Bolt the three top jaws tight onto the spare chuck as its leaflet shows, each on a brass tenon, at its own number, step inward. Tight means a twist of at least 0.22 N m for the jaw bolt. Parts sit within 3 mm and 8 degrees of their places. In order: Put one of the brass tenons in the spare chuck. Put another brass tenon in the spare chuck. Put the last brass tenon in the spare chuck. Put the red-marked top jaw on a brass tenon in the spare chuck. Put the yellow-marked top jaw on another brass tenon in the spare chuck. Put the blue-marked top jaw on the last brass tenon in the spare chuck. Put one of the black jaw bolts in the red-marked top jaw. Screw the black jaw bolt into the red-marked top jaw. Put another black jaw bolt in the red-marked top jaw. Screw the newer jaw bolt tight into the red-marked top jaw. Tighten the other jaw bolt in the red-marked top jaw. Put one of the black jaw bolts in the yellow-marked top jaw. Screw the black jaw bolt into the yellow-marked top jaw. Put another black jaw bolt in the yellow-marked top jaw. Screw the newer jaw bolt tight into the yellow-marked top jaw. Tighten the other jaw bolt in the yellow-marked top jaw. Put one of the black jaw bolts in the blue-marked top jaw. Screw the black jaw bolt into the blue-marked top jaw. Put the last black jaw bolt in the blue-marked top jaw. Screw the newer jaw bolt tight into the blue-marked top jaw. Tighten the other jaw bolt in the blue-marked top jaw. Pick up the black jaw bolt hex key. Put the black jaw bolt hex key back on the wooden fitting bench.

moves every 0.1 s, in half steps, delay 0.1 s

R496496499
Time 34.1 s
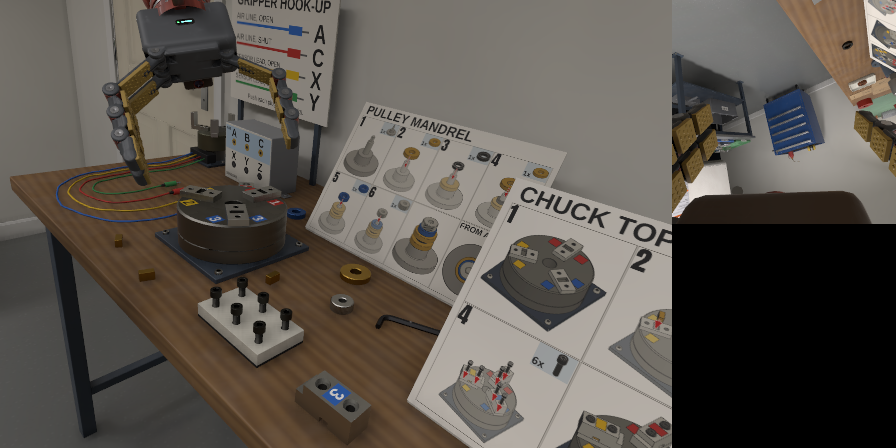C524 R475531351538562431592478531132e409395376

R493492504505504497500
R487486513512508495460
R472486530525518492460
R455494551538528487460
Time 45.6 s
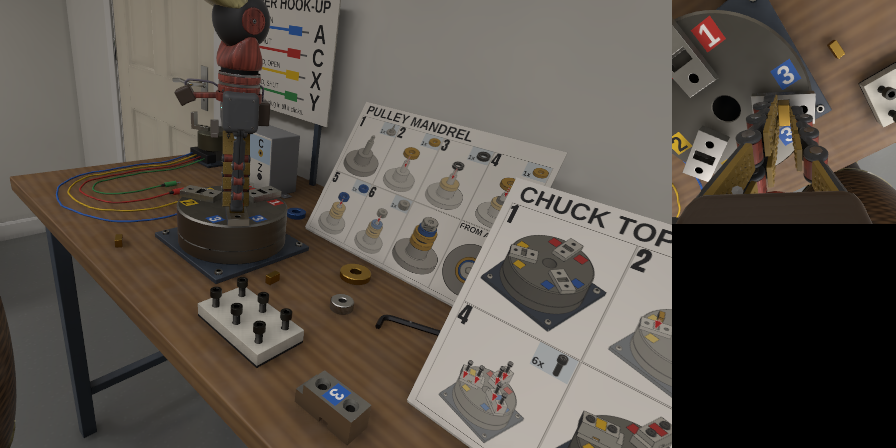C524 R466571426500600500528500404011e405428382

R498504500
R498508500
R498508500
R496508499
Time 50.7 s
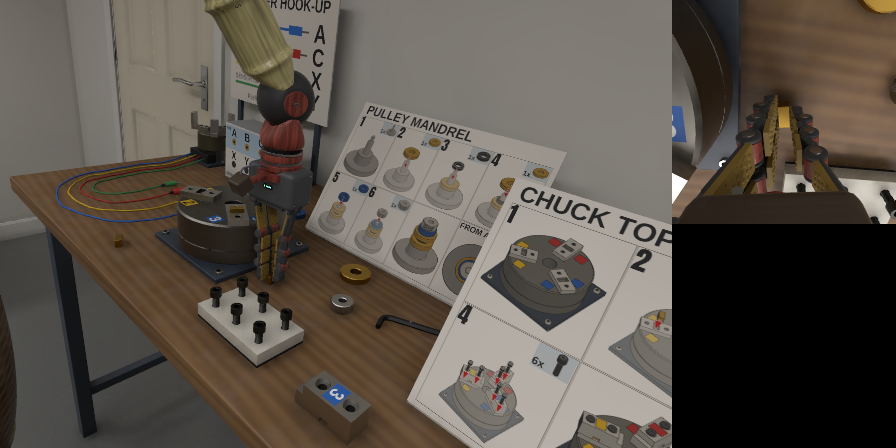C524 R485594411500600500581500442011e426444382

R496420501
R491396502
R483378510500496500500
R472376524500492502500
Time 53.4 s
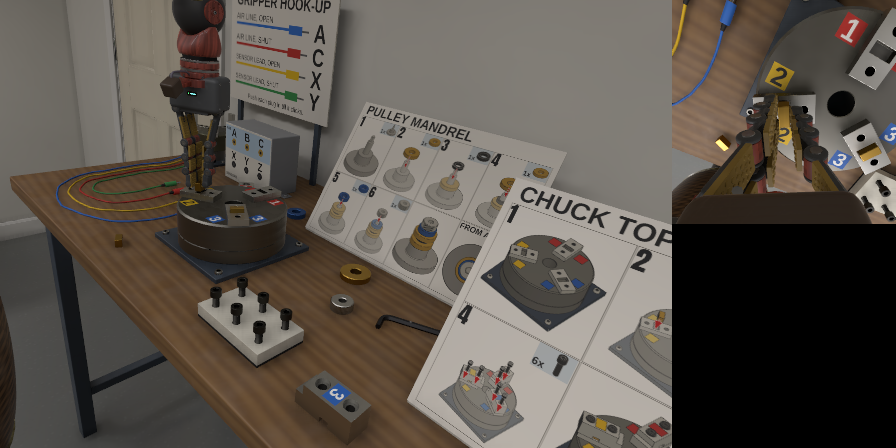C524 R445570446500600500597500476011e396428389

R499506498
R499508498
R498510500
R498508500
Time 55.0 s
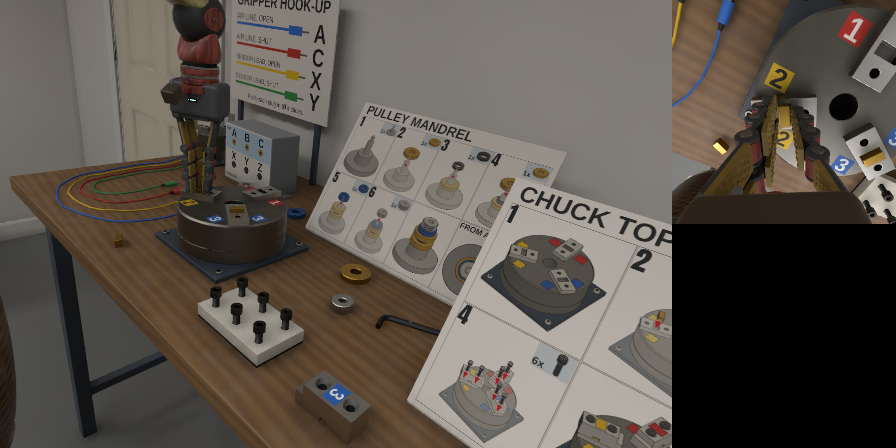C524 R445572446500600500597500476020e396428390

hold
hold
hold
R498482500
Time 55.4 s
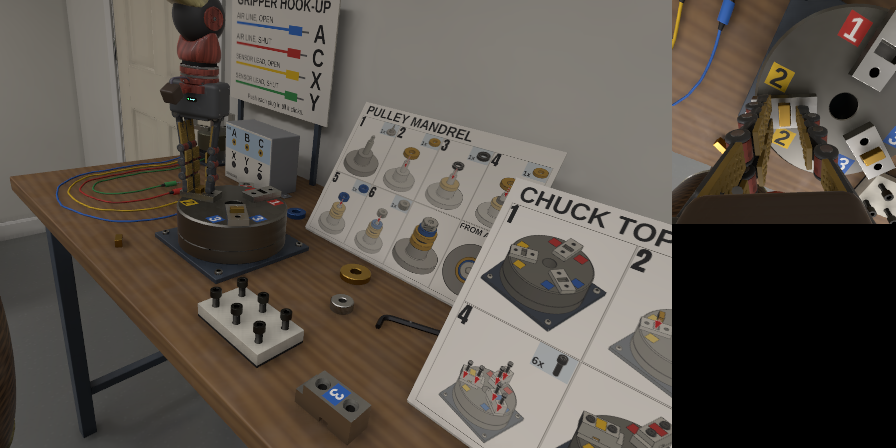C524 R445572446500600500597500476024e397429390

R493464496500496500506
R471454485500482500500
R442458469500466500500
R415482459500454500500
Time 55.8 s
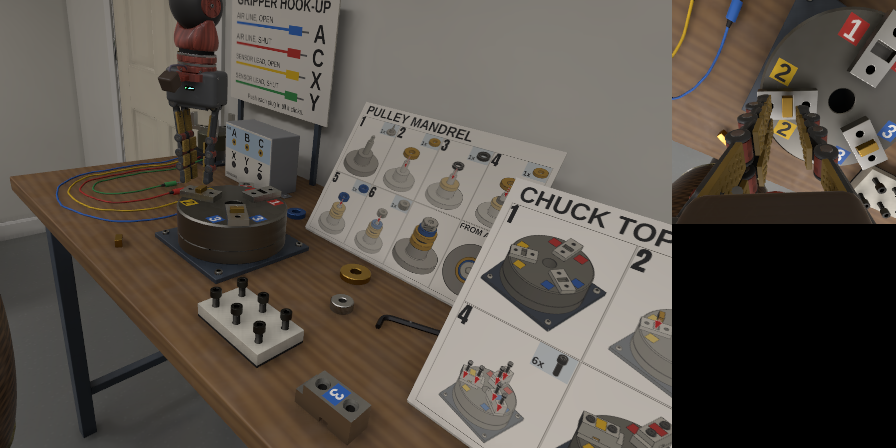C524 R441565444500600500599500485024e390423384

R399512451500448502500
R399532451500448502500
R409538458500450502500
R432544467500460502500
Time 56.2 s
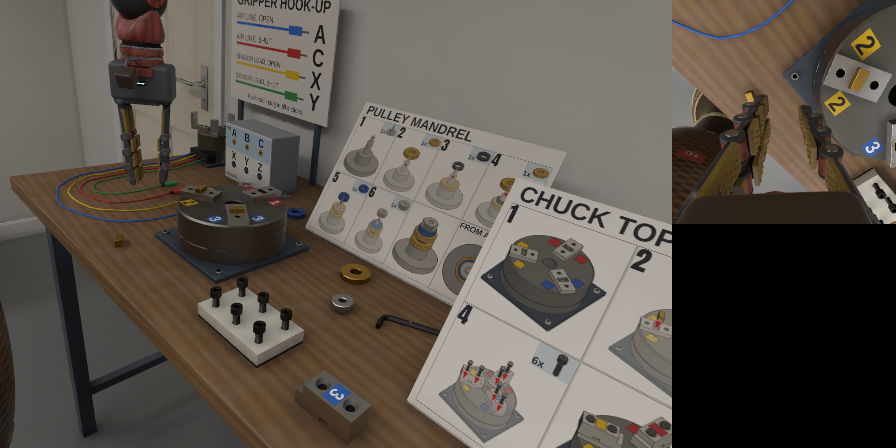C524 R423567435501600500598499518030e382421378

R454548477500474502500
R479540487500488502500
R492528492
hold
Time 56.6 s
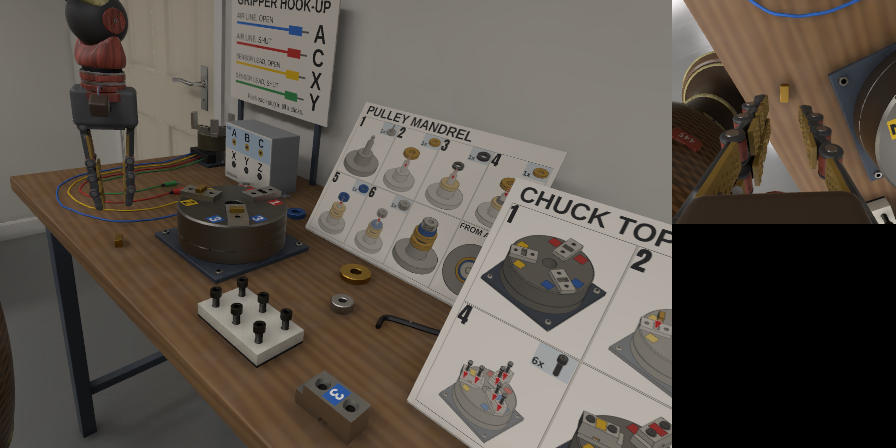C524 R412577430500600499592500538031e381423380

R499502496502500500500
hold
hold
hold
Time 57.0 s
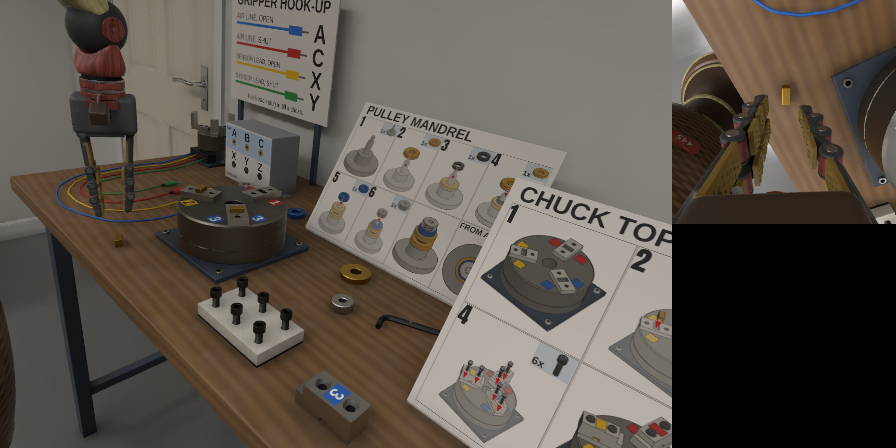C524 R412579430500600500592500539030e381423381

hold
hold
R502496499
hold
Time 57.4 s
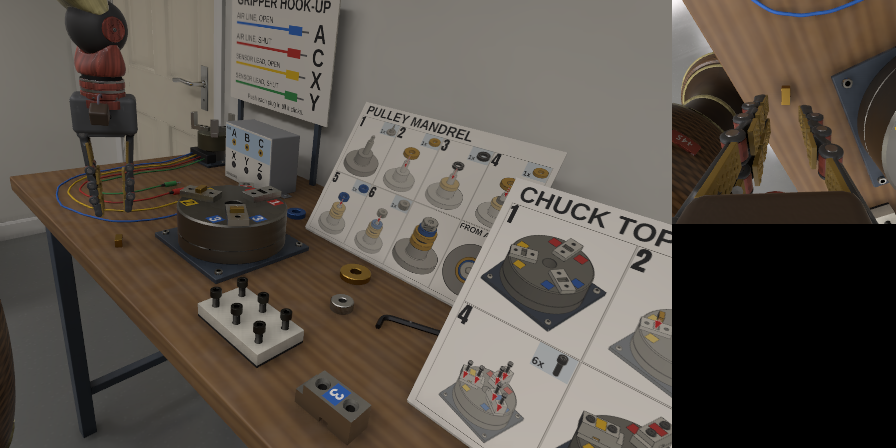C524 R412579430500600500592500539030e381423381

hold
hold
R500510500
R502522500500502500500
R501538502
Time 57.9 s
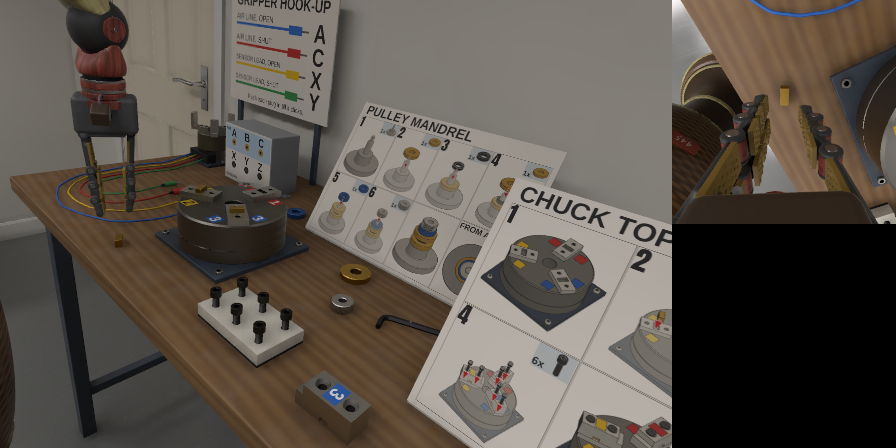C524 R412580430500600500592500539030e382424382

R501546502500504500500
R500546498
R500536498
R500522498
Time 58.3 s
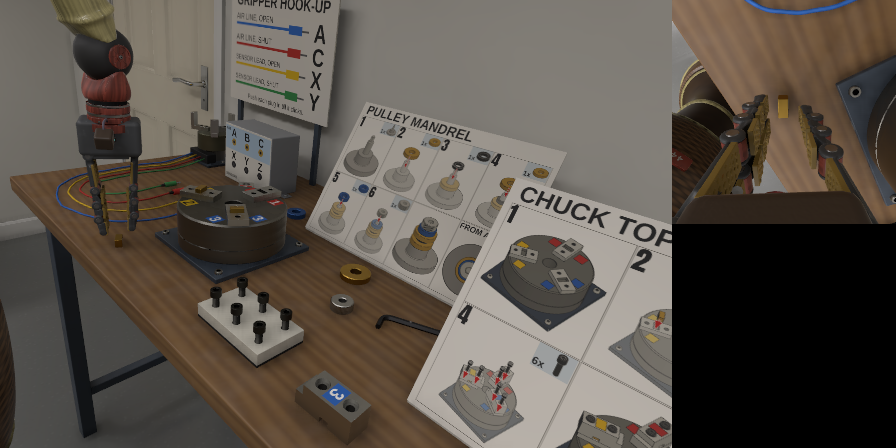C524 R413591431500600499593500536030e387430390

R499514496500500500470
R499506496
R500502498
R500500500
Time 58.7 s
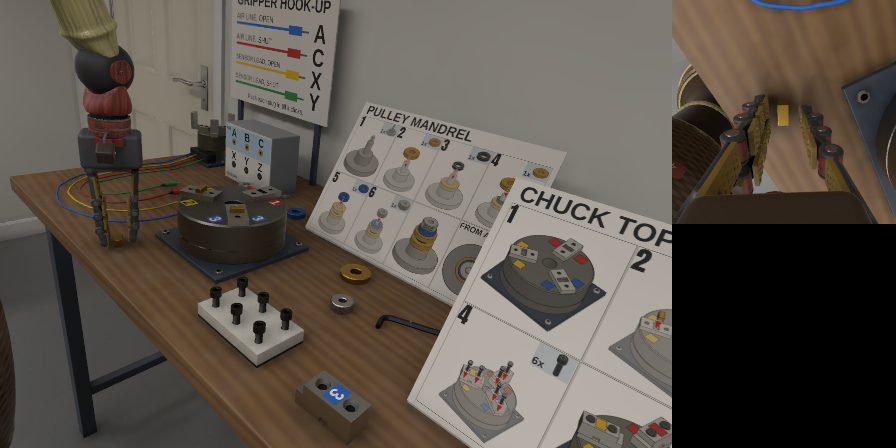C524 R413594431500600499593501536030e388431392

hold
hold
hold
hold
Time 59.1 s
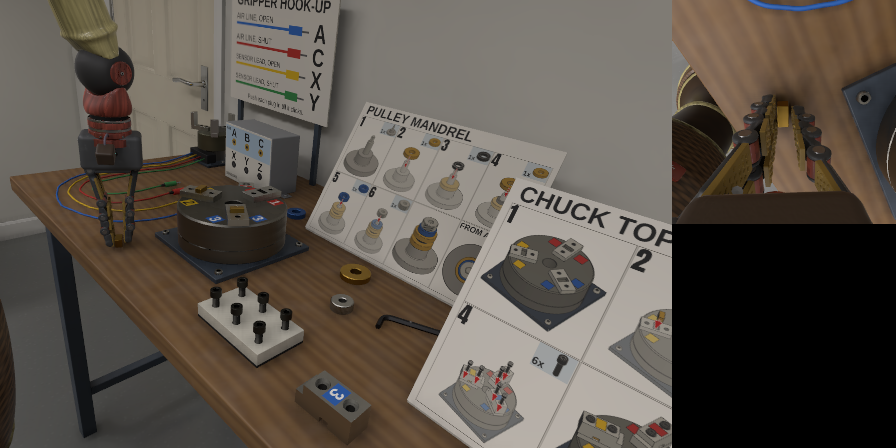C524 R413595431500600499593500536012e388432392

hold
R500480498
R500460498
R504432499
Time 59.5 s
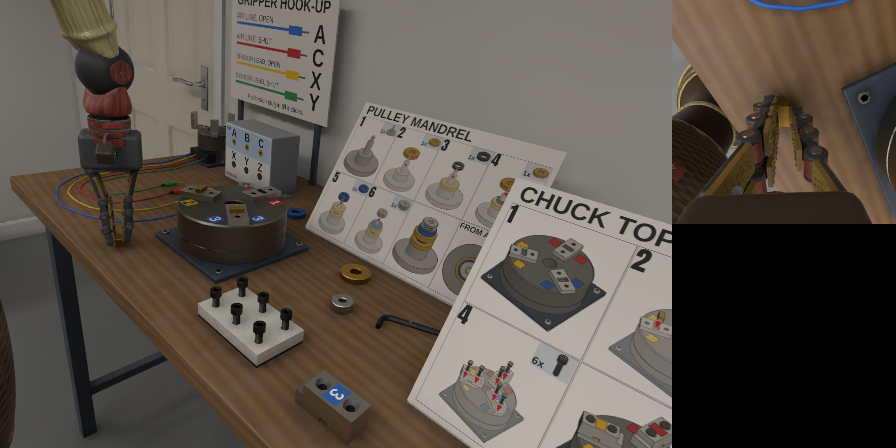C524 R413593431500600499593500536011e388431391

R508410500500498500500
R525392508500494500500
R542392514500488500500
R568408525500482502500
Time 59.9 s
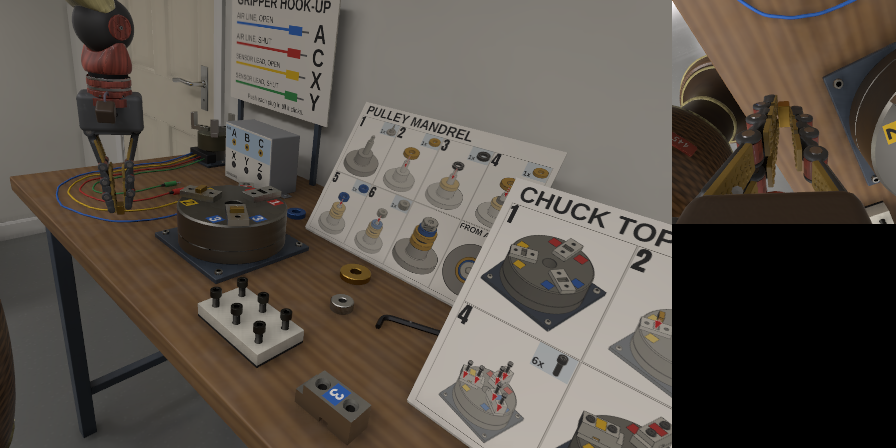C524 R415575432500600500592499538011e381422379

R590430534498480501500
R608458540498478500500
R615482542500478498500
R616502540500480498500
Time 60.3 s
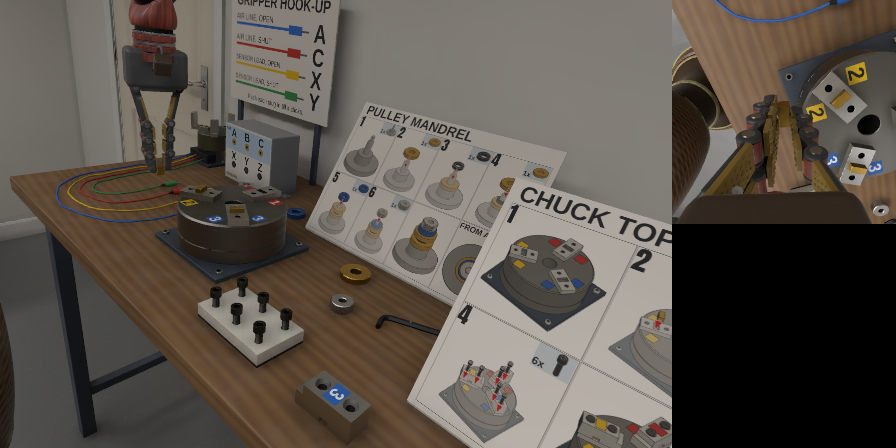C524 R433560439499600500586501551011e385420379

R614510538500480498500
R610514537500480498500
R603514535502480499500
R586516529501484496500
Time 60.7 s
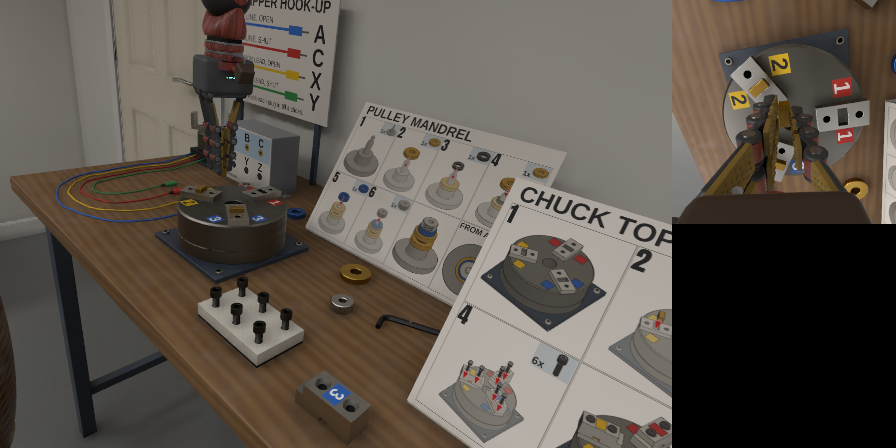C524 R457562448499600499577501564011e400428389

R567518522501486496500
R538518513501490496500
R515518506502494499500
R502512500
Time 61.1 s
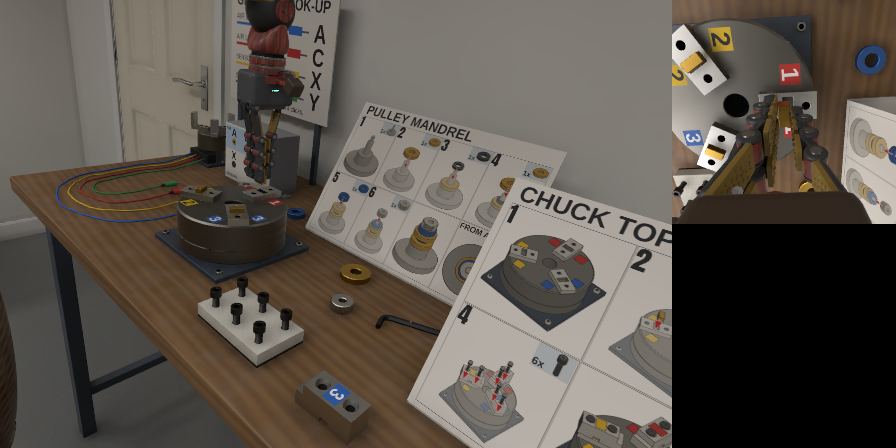C524 R473567454500600499570501572011e411436396

hold
hold
hold
hold
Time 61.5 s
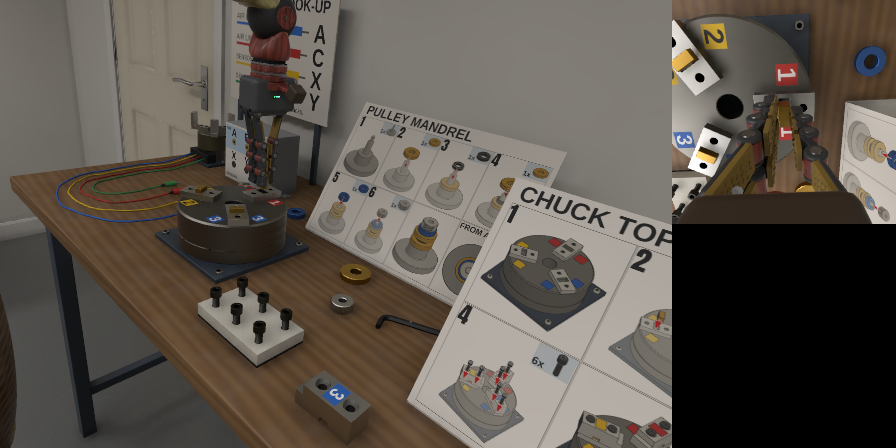C524 R473568454500600500569500572011e411436396

hold
hold
hold
R496496499
R494494499
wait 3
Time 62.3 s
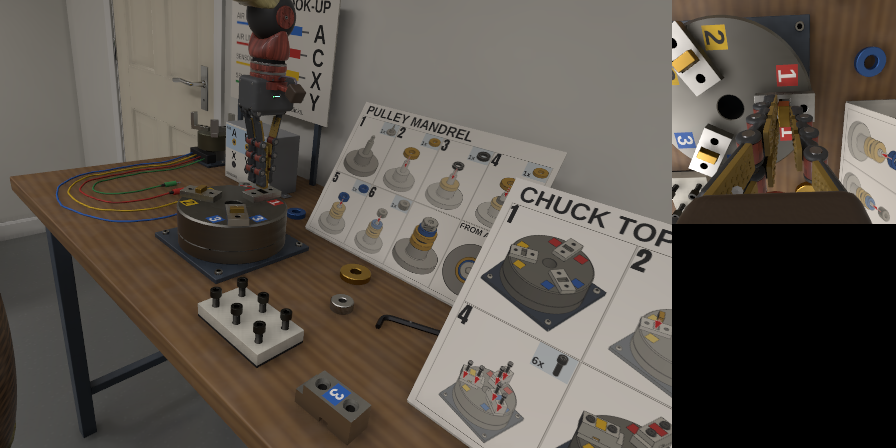C524 R472568454500600500569500572011e411436396

hold
R498498500
R499502498
R499506496
R499504496
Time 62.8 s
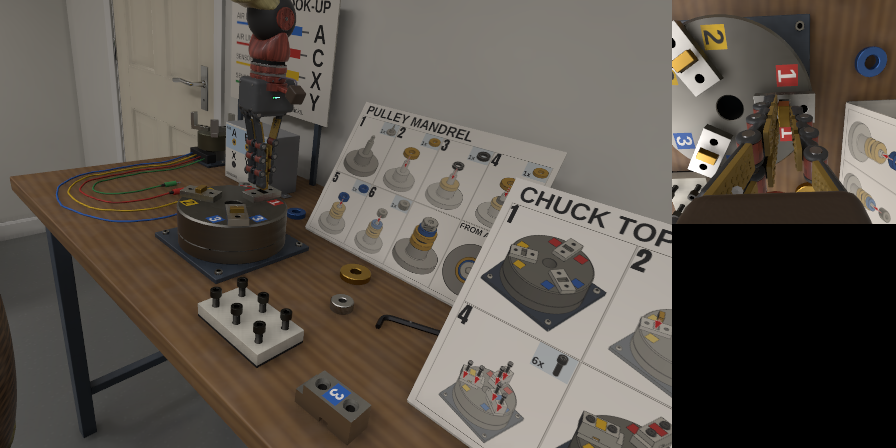C524 R473569454500600500569500572011e411436396

R497504497
R496504499
R496508499
R498510500
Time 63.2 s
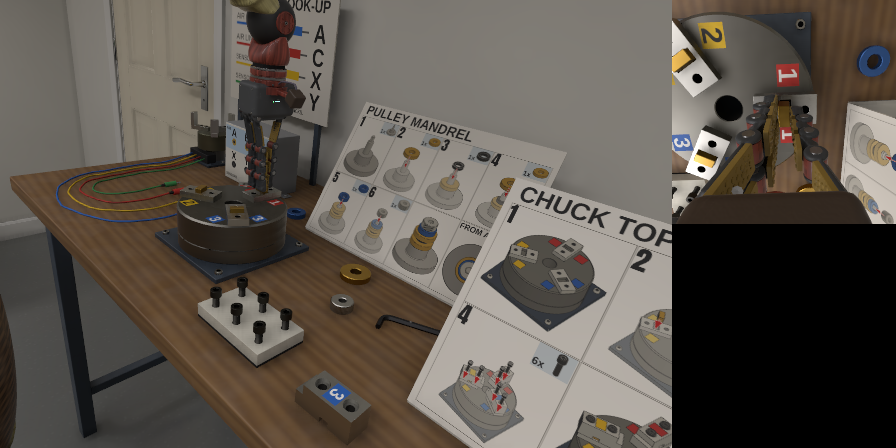C524 R473570454500600500569500572011e412437396

R498496500
hold
hold
hold
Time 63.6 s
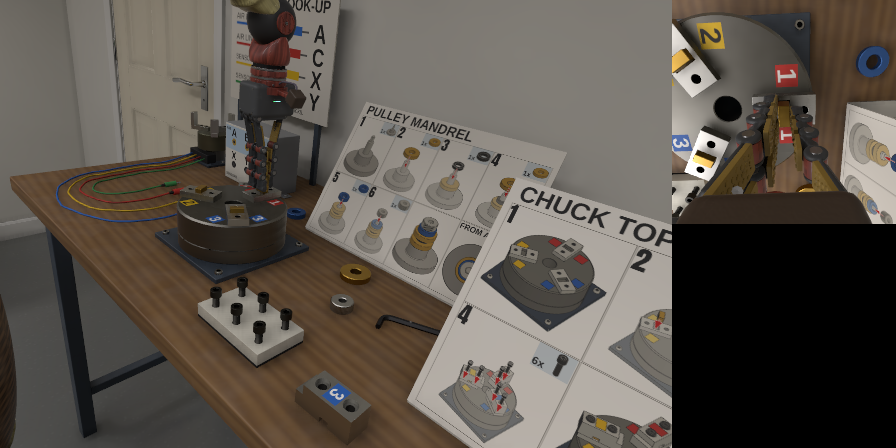C524 R473570454500600500569500572011e412437396

hold
hold
hold
R496498499
hold
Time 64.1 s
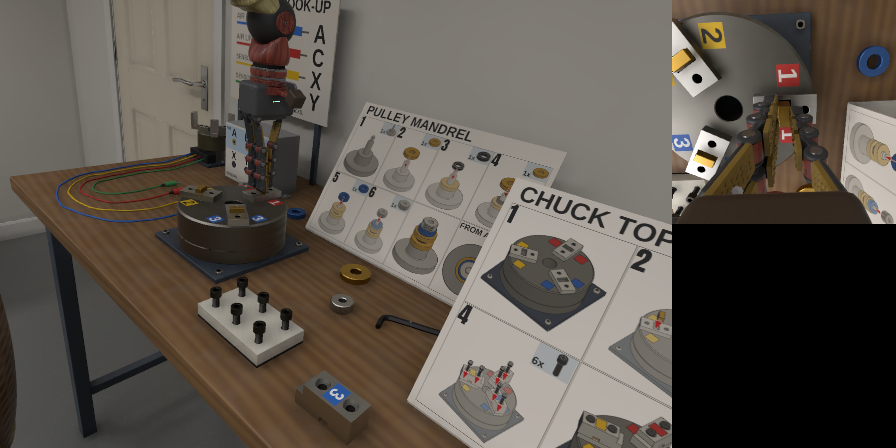C524 R473570454500600500569500572011e412437396

R496500499
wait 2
R496502499
R496506499
R496512499
R496516499500500500500
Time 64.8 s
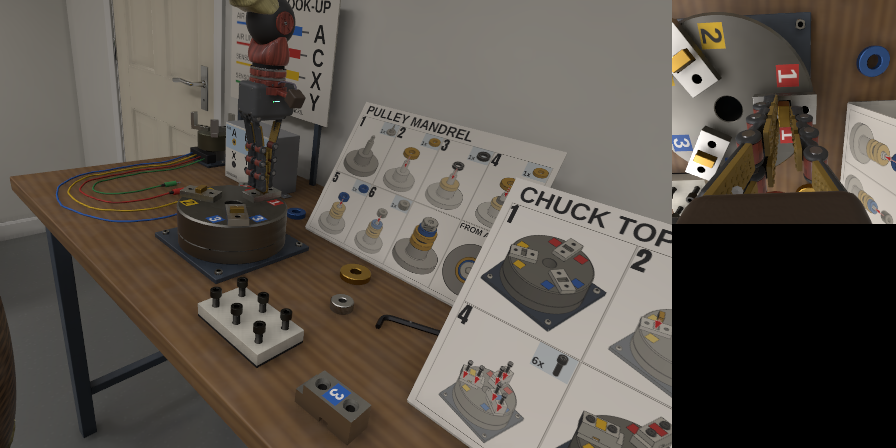C524 R473570454500600500569500572011e412437397

R497494497
hold
hold
hold
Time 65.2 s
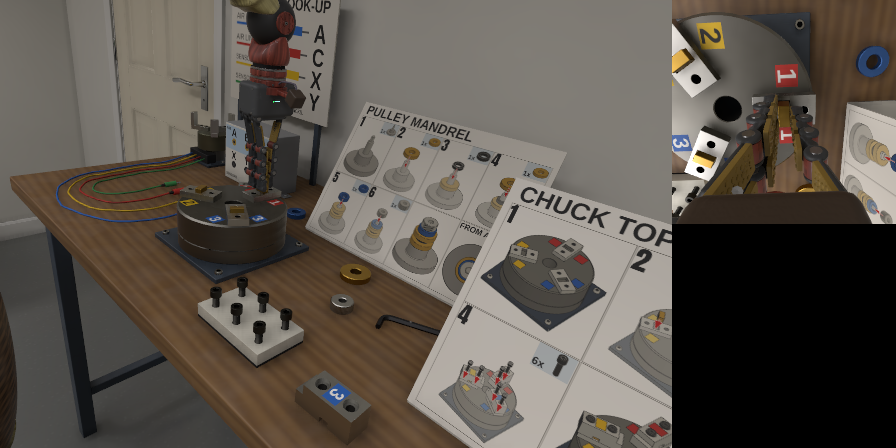C524 R473570454500600500569500572011e412437396

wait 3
R496500499
R496502499
hold
R497502497
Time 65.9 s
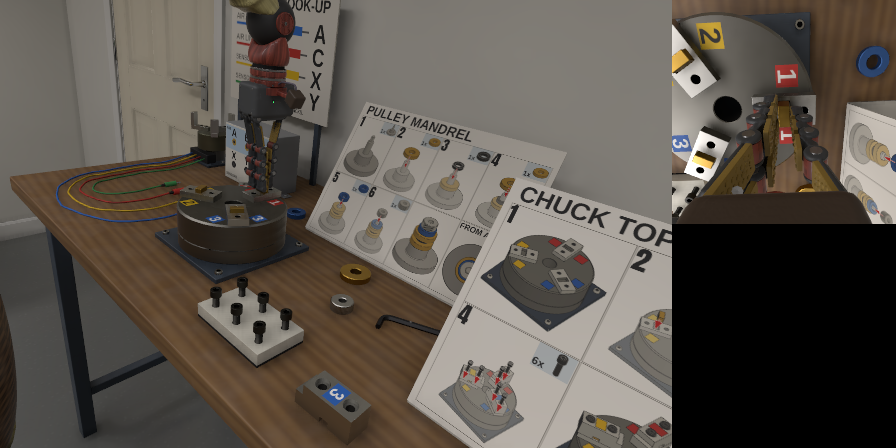C524 R473571454500600500569500572011e412437397

R497500497
R497500497
R497502497
R497504497
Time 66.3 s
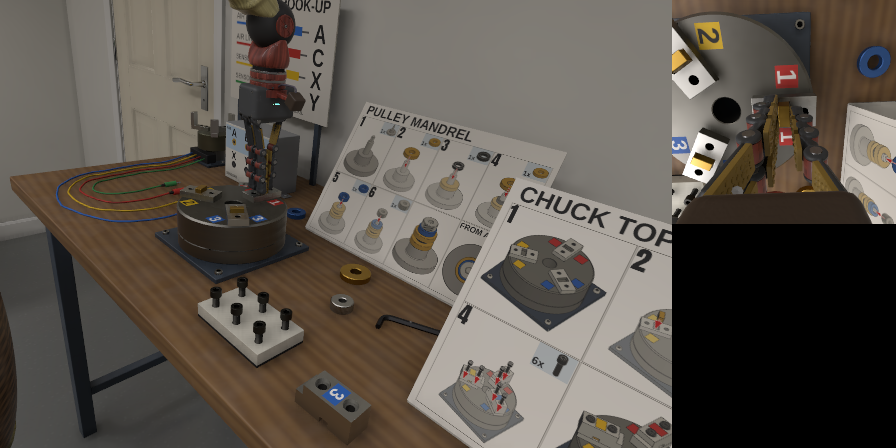C524 R473571454500600500569500572011e412438397

R497504497
R497504497
hold
hold
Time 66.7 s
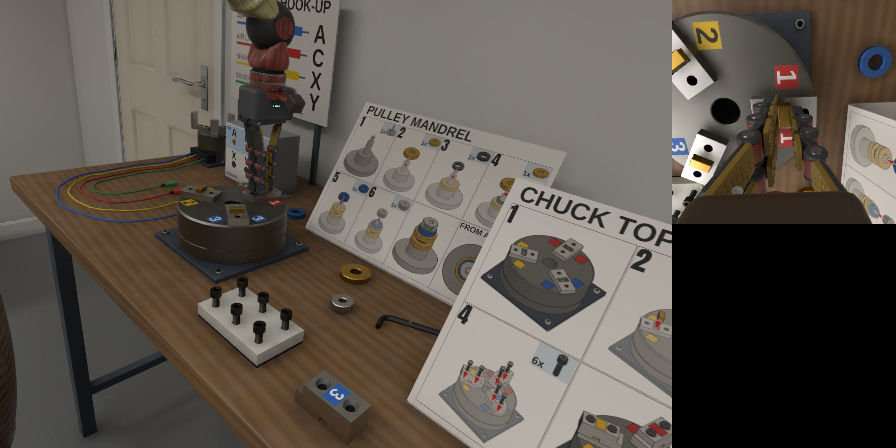C524 R473572454500600500569500572011e412438397

hold
R496506499
R497504497
hold
R497504495
hold
R495504497
R493504496
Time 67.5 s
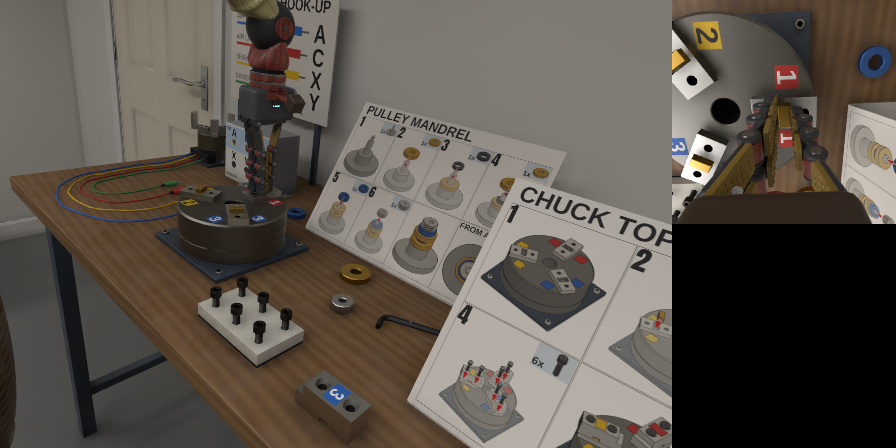C524 R473572454500600500569500572011e413438397

R494504499
hold
hold
R496504501
hold
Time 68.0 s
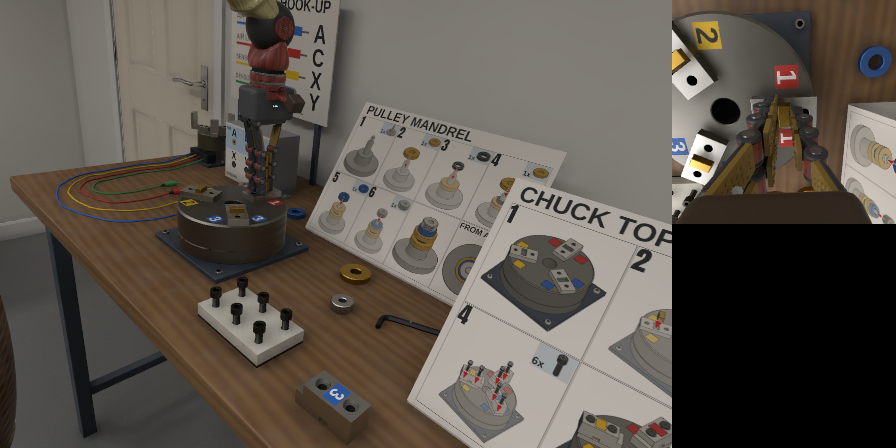C524 R473572454500600500569500572011e412438397

R498504500
R500504500
R500502500
R499502498
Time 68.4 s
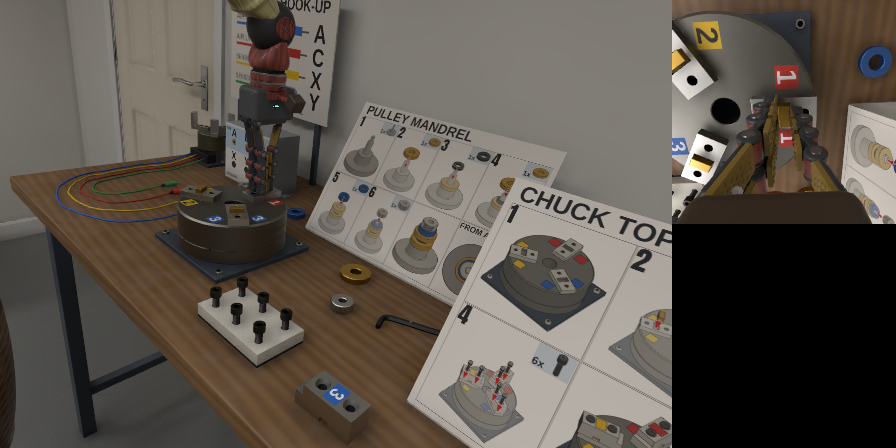C524 R473572454500600500569500572011e413439397

R501502496
hold
R499502494
R498502493
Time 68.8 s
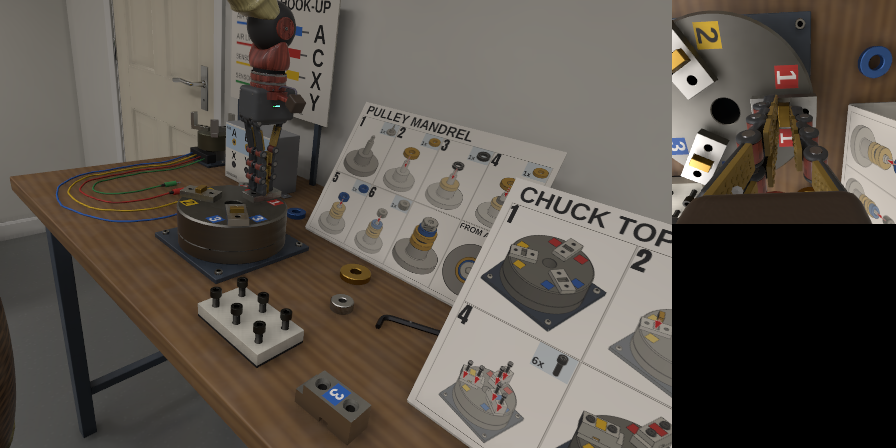C524 R473572454500600500569500572011e413438397

hold
R496502491
R494504490
R494504492
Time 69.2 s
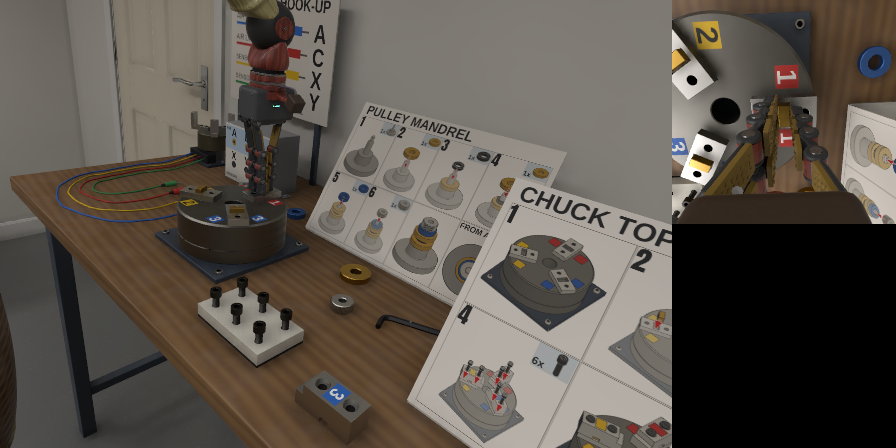C524 R473572454500600501569499572011e412438397

R492504492
R491504494
R489506493
R489506495
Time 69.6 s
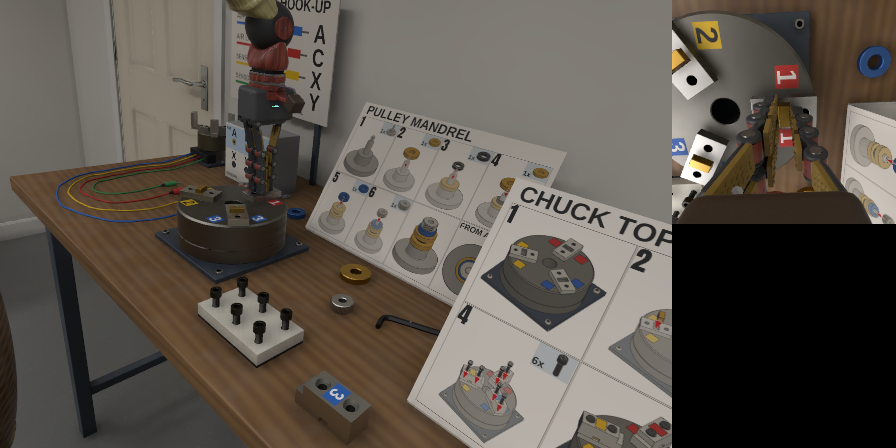C524 R473572454501600501569499572011e412438396

R488506497
R488506499
hold
R489506502
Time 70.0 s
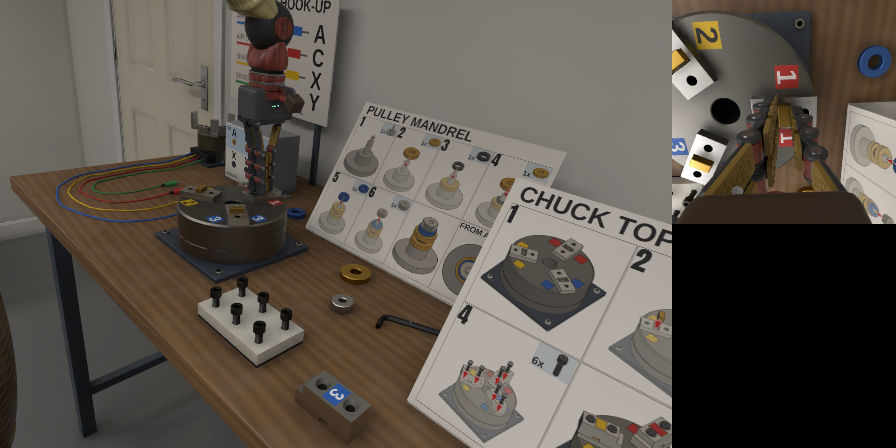C524 R473572454501600500569499572011e412438397

R491506502
R491506502
R493506504
R497506503
